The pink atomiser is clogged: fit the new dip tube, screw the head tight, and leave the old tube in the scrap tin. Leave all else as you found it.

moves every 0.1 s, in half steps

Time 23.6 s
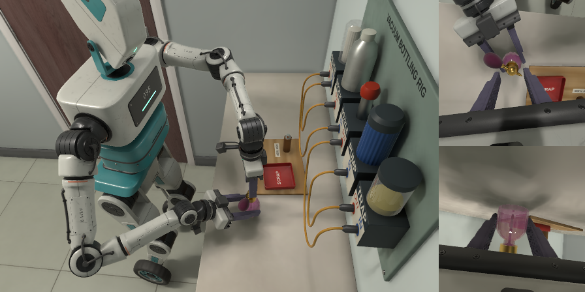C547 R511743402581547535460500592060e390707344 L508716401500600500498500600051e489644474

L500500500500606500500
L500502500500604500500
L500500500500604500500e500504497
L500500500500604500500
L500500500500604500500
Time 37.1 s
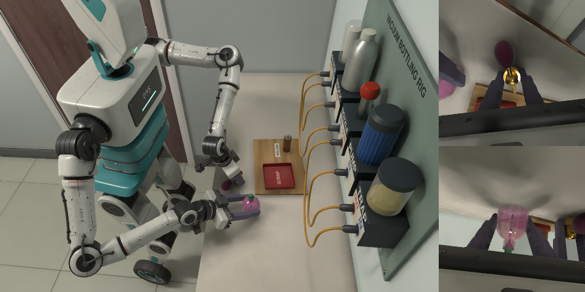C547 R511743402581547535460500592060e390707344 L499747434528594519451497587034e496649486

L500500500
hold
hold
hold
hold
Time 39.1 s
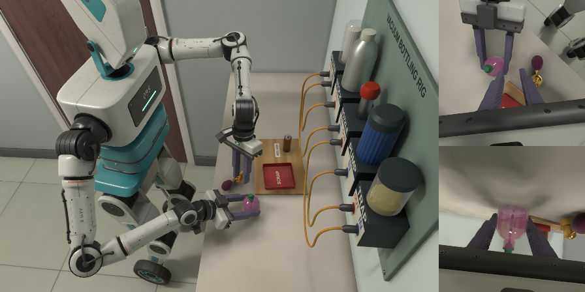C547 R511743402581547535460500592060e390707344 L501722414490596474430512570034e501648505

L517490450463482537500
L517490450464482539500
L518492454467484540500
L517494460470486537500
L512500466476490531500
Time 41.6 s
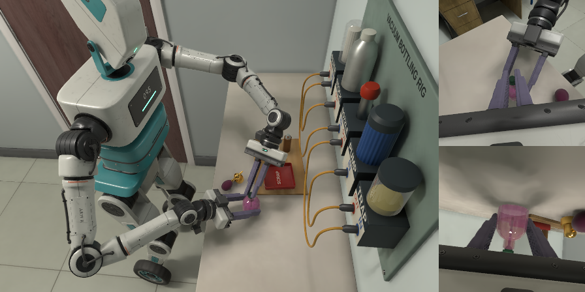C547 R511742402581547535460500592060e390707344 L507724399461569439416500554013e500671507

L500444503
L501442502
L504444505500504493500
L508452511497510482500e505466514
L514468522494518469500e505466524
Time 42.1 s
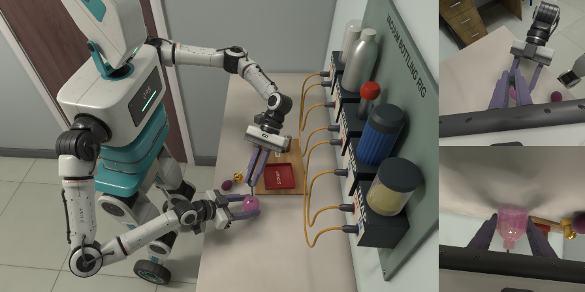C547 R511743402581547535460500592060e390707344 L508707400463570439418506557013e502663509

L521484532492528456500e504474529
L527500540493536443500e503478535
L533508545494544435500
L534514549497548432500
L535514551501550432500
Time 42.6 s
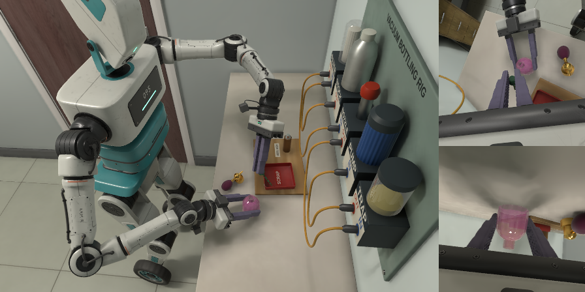C547 R511743402581547535460500592060e390707344 L515706411483581444458545579013e502658520

L535516551505550434500
L534520549508552434500e495482541
L534534549512552436500e496484538
L534546549516552438500
L534564549520552440500
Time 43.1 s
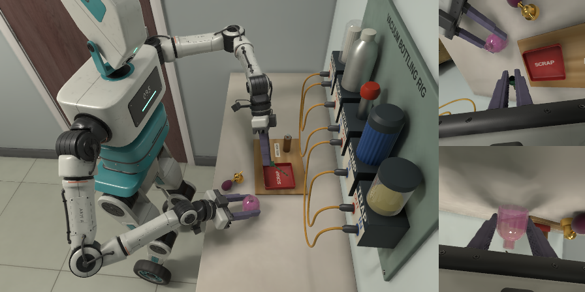C547 R511743402581547535460500592060e390707344 L525714425512588453530542586013e501654530

L533574548523550443500
L529572543522544449500
L525562536521536457500
L518546524516526471500
L511528514511516482500
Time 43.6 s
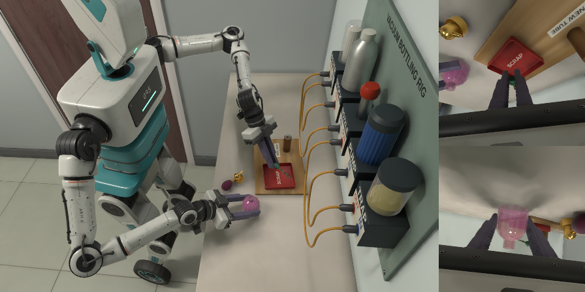C547 R511743402581547535460500592060e390707344 L532732435533586461571504570013e500659535

L505514506506508491500
hold
hold
hold
L500506503
L498512507
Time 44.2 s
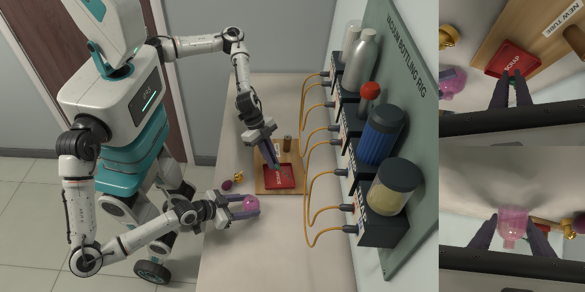C547 R511743402581547535460500592060e390707344 L533734436535585462574500568013e500659535

L499524508e498508504
L499534506e498512501
L500538503e499516498
L498534501e499516498
L500522500e499512498
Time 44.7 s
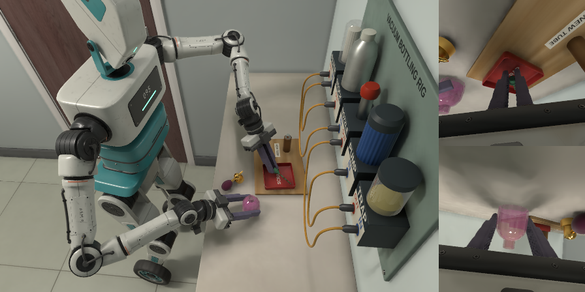C547 R511743402581547535460500592060e390707344 L532742438535585462574500568013e499663535

L498514501500500500510e500504497
L500504500500500500508e500502500
L500500500e500502500
hold
hold
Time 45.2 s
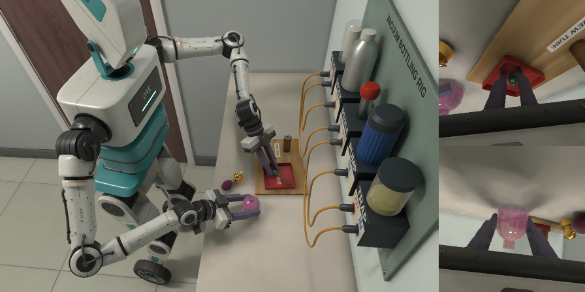C547 R511743402581547535460500592060e390707344 L532744438535585462574500568022e499664535

L500500500
hold
hold
hold
L500492500
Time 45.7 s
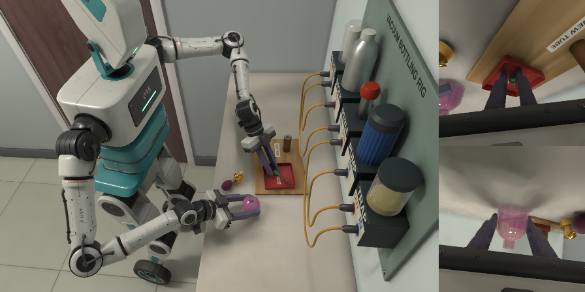C547 R511743402581547535460500592060e390707344 L532744438535585462574500568021e499664535

L500482500
L501468502500498500500
L504456505500496500513
L510442513501490504500
L518436527503482508500
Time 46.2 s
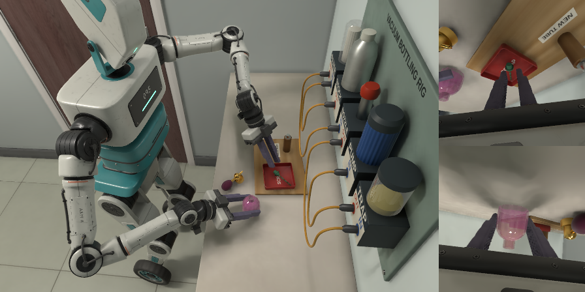C547 R511743402581547535460500592060e390707344 L534732440536586464569501572027e499659536

L528440544504472509500e498460514
Re500498500 L537448560506460511500e497460512
L544458572507450512500e498468507
L547468577507446510500
L544478572506450508500
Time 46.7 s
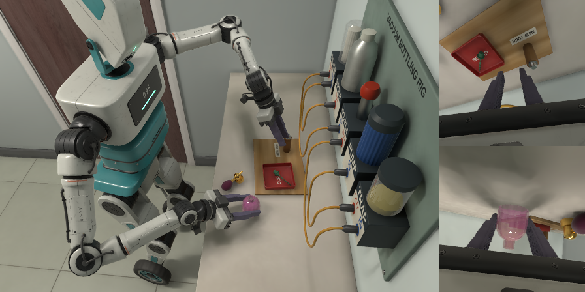C547 R511743402581547535460500592060e390706344 L545720458538591484534502594034e498650540

L539486563506456505500
L529490546504468502500
L518494527503480500500
L508498514502490499500
hold
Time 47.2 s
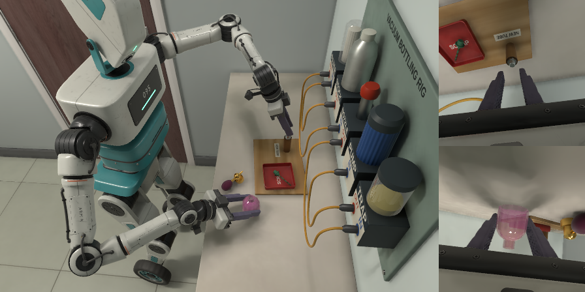C547 R511743402581547535460500592060e390706344 L550718467539592495513500599034e498649540

hold
hold
L501508502
L501518502
L502530503
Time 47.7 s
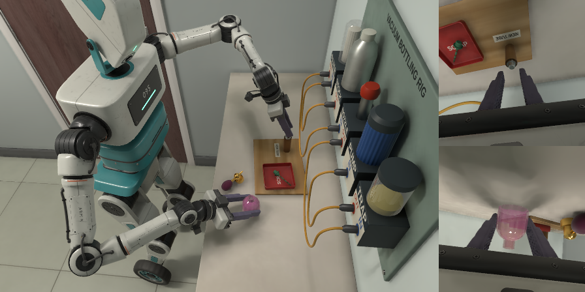C547 R511743402581547535460500592060e390706344 L550721467539592495513500599034e498650540

L501534502e500508500
L501528502
L500516500
L500508500
hold
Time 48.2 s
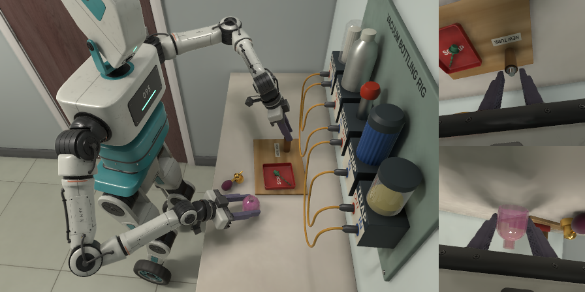C547 R511743402581547535460500592060e390707344 L551726467539592495513500599034e498652540

hold
L500500500500500500474
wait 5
L500500500500500500494
hold
hold
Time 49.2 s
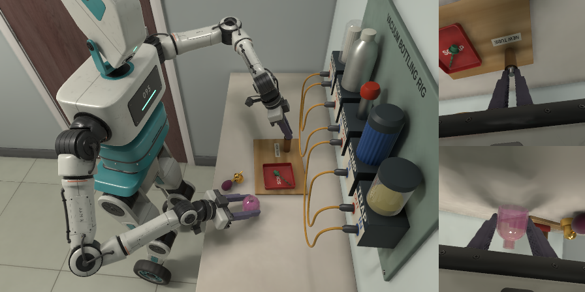C547 R511743402581547535460500592060e390707344 L551726467539592495513500599013e498652540

L500496500
L500490500
L500478500
L500466500
L500452500
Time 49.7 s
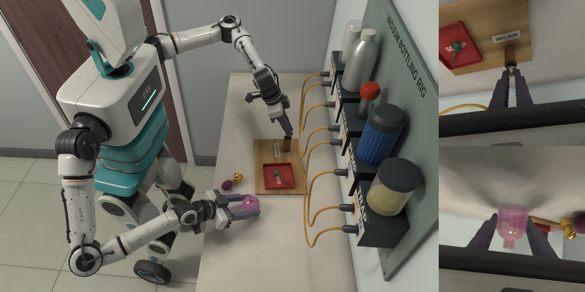C547 R511743402581547535460500592060e390707344 L551720467539592495513500599013e498650540

L499442498
L498438497
L494438489
L485448474e503470478
L475462456e504470469
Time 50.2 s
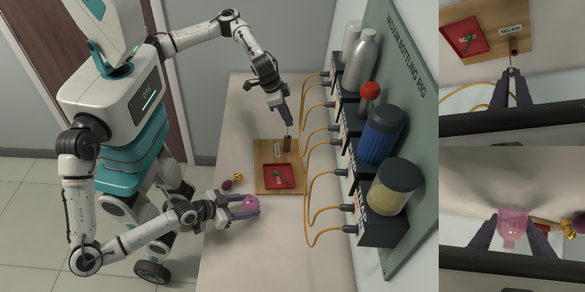C547 R511743402581547535460500592060e390707344 L548705463539592495513500599013e498643539

L462476439501502502500
L453486423501504502500
L448492414500504500500
L446496411499504498500
L445498409498506501500e504488425
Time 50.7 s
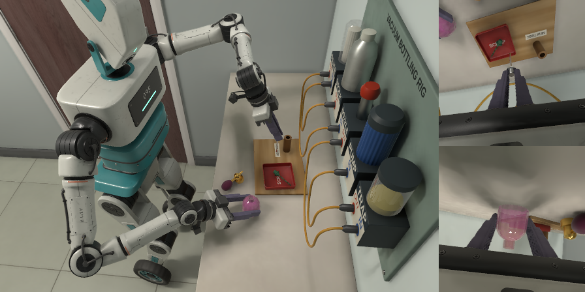C547 R511743402581547535460500592060e390707344 L536702444539592494516499599013e501640522

L445500409498506501500
L446500411
L446504411500504500500
L446506411500506500500
L446508411
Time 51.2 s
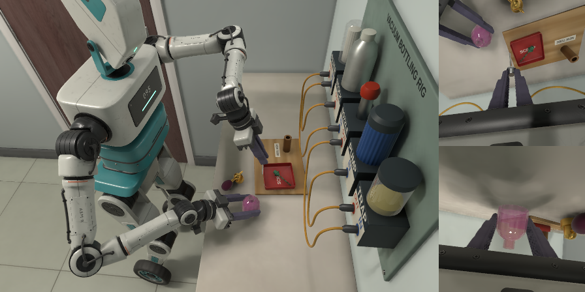C547 R511743402581547535460500592060e390707344 L521703419538592493520499598013e499639499

L451510417497504500500e477502420
L455514426e476502431
L467518445
L477520462500502500500
L488516481
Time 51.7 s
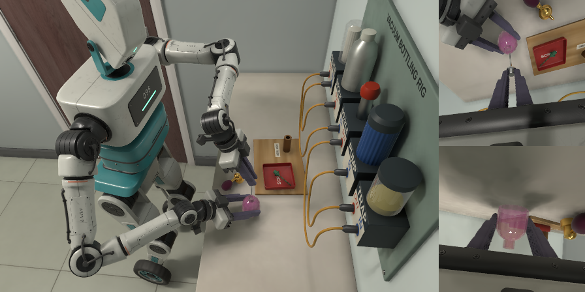C547 R511743402581547535460500592060e390707344 L510707401538592492522500598013e493641481

L495512494
L499508498
hold
hold
hold
L501504502
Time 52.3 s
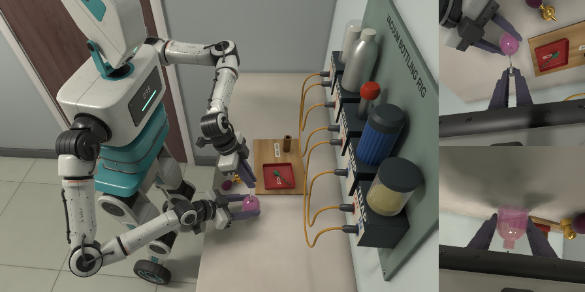C547 R511743402581547535460500592060e390707344 L510709400538592492522500597013e493642481

L500510503
L500520503
L498528501
L498536501
L498542501
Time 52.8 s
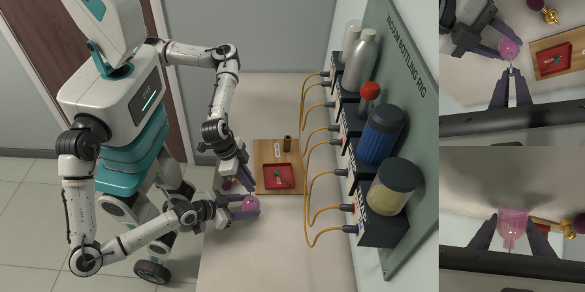C547 R511743402581547535460500592060e390707344 L509715401538592492522500598013e494645481

L500544500
L500544500
L500536500e499514496
L500530500e500510500
L500524500e500508500
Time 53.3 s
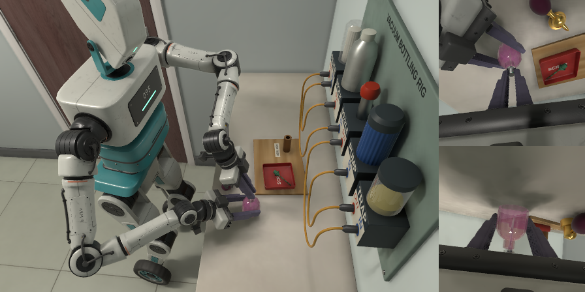C547 R511743402581547535460500592060e390707344 L509726401538592491522500597013e494651480

L500520500
L498516501
L498512501
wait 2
L498508501
L498504501501500502521
hold
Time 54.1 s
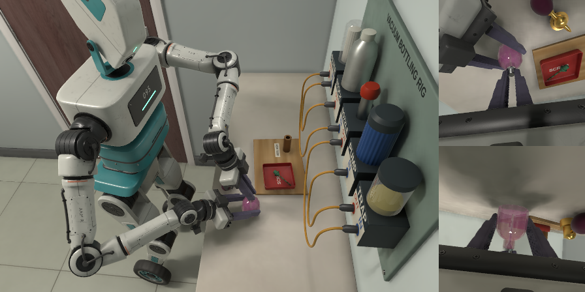C547 R511743402581548535460500592060e390707344 L510727401538592491522500597013e494651480

hold
hold
R500500500
hold
hold
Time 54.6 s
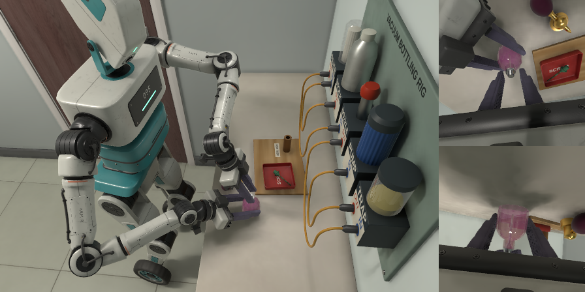C547 R511743402581548535460500592060e390707344 L509728401538592492522500597034e494652480

hold
L500492500
L500486500
L500478503500498500500
L497472510501494502516
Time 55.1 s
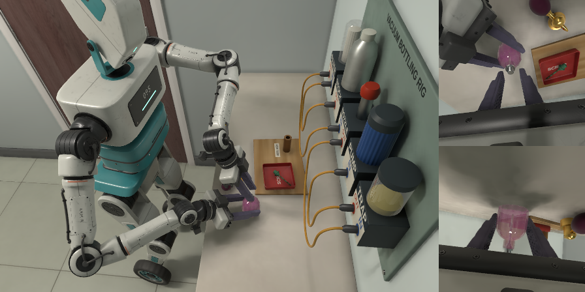C547 R511743402581548535460500592060e390707344 L509724401538592492521500598034e494650480

L489472526501482504500
L479478543501472504500
L471492562502460506500
L465508573503450508500e508496517
L464526579505448506500
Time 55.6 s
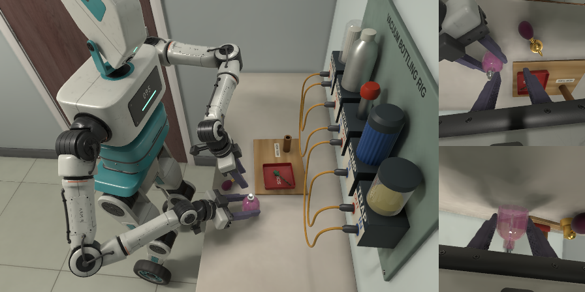C547 R511743402581548535460500592060e390707344 L502722416533594506487499599050e496648485

L465540576505450504500
L469546563506458501500
L476546548506468501500
L484534532503478500500
L491524522503486500500
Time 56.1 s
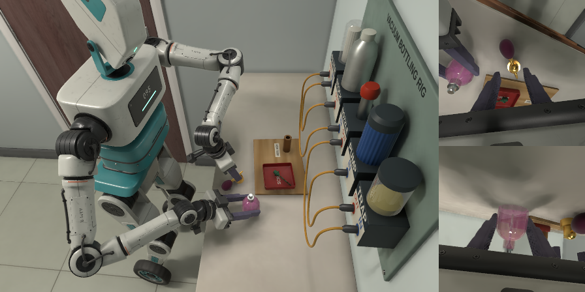C547 R511743402581548535460500592060e390707344 L496732430529594519457495590050e497654488

hold
L498504501
hold
hold
L501508502
L505520504
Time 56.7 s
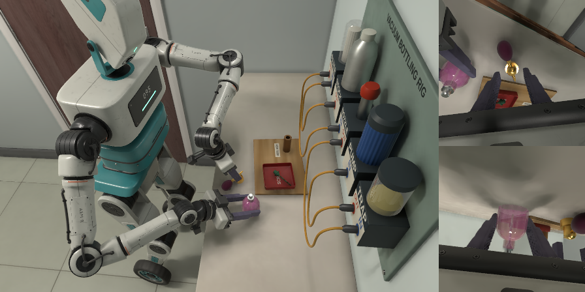C547 R511743402581547535460500592060e390707344 L495734431528594520456495589050e497655488

L510536507
L514546509
L514548509
L512540509e502514509
L508526507
